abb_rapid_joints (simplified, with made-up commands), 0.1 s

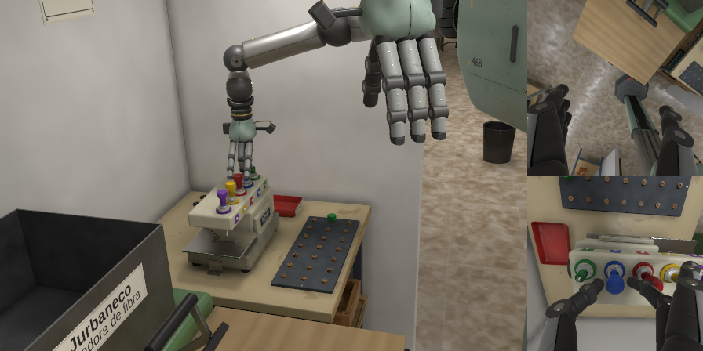R joints 75 60 -89 53 -76 2 13, 533 -587 235, 0 2 -100, 35 94 2, 33, tips 0 -26 145, 23 94 136, 0 25 147, -23 98 133. L joints -17 140 38 112 -78 47 -128, 443 300 624, 0 0 -100, 0 -100 0, 126, tips 0 76 145, 23 -74 147, 0 -74 147, -23 -74 147. Torso joints 923. Base. Camera 678 895 803, -12 -92 -37, -99 16 -7
T_ROB_R: MoveAbsJ [74.6,60.2,-88.5,52.6,-75.8,2.2,12.8], v10, fine, tool0;
T_ROB_R: g_MoveTo 32.9;
T_ROB_R: Set_thumb [0.0,-25.7,145.0];
T_ROB_R: Set_index [23.0,94.5,136.1];
T_ROB_R: Set_middle [0.0,24.9,146.8];
T_ROB_R: Set_ring [-23.0,98.4,132.7];
T_ROB_L: MoveAbsJ [-17.1,139.7,38.5,112.4,-78.4,47.1,-127.7], v10, fine, tool0;
T_ROB_L: g_MoveTo 126.1;
T_ROB_L: Set_thumb [0.0,75.7,144.9];
T_ROB_L: Set_index [23.0,-74.1,146.5];
T_ROB_L: Set_middle [0.0,-74.1,146.5];
T_ROB_L: Set_ring [-23.0,-74.1,146.5];
Set_torso [922.7];
Set_base [0.0,0.0,0.0];

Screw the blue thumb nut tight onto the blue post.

T_ROB_R: MoveAbsJ [76.9,59.2,-92.9,51.4,-75.2,4.6,-13.3], v200, fine, tool0;
T_ROB_R: g_MoveTo 32.7;
T_ROB_R: Set_thumb [0.0,-25.3,144.7];
T_ROB_R: Set_index [23.0,97.6,133.2];
T_ROB_R: Set_middle [0.0,24.3,146.4];
T_ROB_R: Set_ring [-23.0,102.4,129.6];
